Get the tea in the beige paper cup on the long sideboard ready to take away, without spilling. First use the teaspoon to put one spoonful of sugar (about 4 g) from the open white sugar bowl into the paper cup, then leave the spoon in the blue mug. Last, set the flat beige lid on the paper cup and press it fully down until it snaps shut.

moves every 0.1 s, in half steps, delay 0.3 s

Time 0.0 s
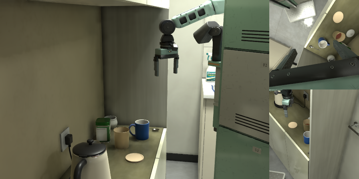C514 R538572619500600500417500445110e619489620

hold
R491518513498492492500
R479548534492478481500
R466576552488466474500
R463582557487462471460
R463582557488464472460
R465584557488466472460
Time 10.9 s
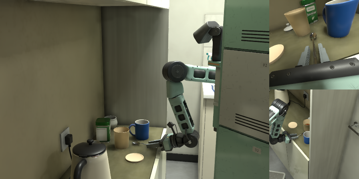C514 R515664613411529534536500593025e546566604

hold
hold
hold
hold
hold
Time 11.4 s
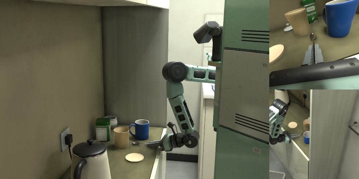C514 R515664613410529534536500593006e546566604

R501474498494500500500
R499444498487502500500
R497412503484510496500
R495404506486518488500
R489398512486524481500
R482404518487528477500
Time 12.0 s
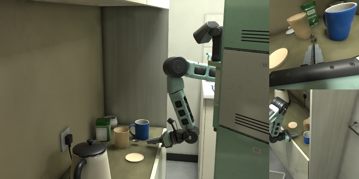C514 R515656613411532534538506592008e548555607

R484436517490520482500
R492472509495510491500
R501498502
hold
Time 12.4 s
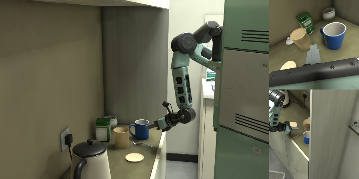C514 R512638616423546544553508585000e560529613

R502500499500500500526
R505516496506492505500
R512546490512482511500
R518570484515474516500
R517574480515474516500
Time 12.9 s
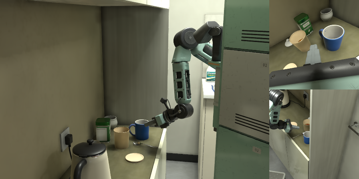C514 R512639616423546544553507585000e560529613

R516568483515478514500
R512568486512480513500
R510550491509486508500
R505526496
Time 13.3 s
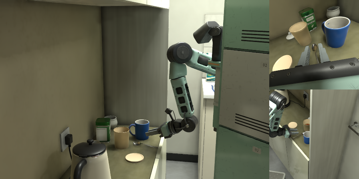C514 R515652613413534535538502593026e550550606

R503504497502498501500
hold
hold
R500506500511500497500
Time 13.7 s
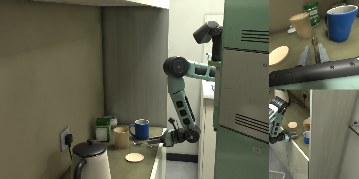C514 R516659612409529530532500595026e547560604

R498512501521500494500
R498516499524500491500
R498516501520500492500
R500516500513500496500
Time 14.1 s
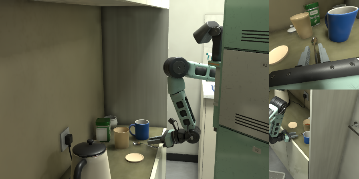C514 R516660612410529532531493595026e548561601

R500516500
R499512498
hold
R500502500
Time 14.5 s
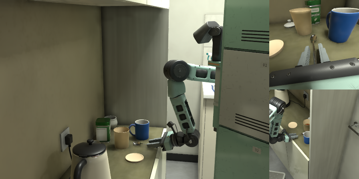C514 R515663612411528535531483594026e547564598

R500502500499500498474
hold
hold
hold
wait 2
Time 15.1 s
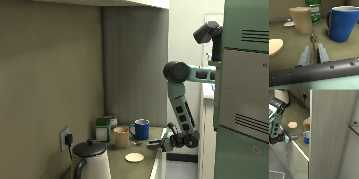C514 R515664612410528535531483594025e547565598

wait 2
R501476498498502501500
R499450498494506500500e510446518
R498420501488512495500
R497406509484520490500
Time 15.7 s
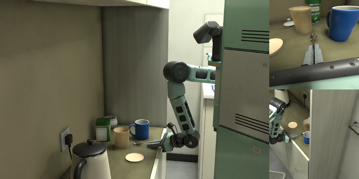C514 R515664612411529535531483594006e547564598

R494398516481526485500
R489400524479530479500
R475414535479530477500
R458426546477532478500
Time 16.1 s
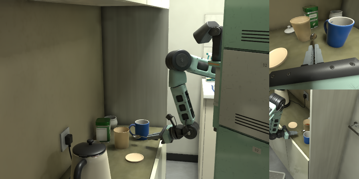C514 R515649613416535540539489591006e554541605

R441446560475534480500
R429458569475532480500
R425470577478528482500
R424474579478524484500
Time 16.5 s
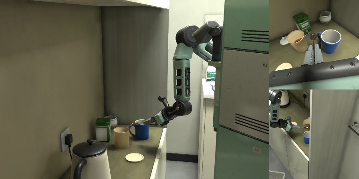C514 R507632622434555551559496581006e567520615

R427482583481518485500
R428488586481514485500e492518563
R432494587481510485500e487528569
R435496584481508485500e485538574
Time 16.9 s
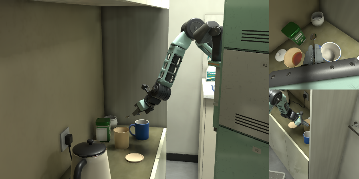C514 R494627636449569552571499571006e570518624

R442498578481506485500e485544575
R449504574480504483500
R459508565478502482500
R463512559476502482500
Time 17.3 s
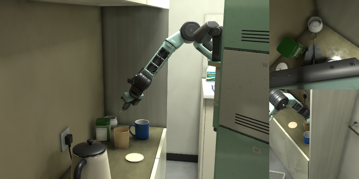C514 R479626654462581544576500565006e567524639

R467514556475502480500
R471514555478500482500
R481508535486500488500
hold
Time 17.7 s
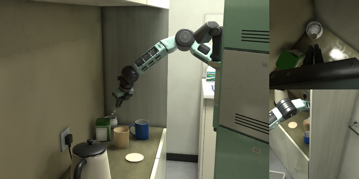C514 R472628665472590533577501563006e564537653

hold
hold
hold
R501522498498500499500
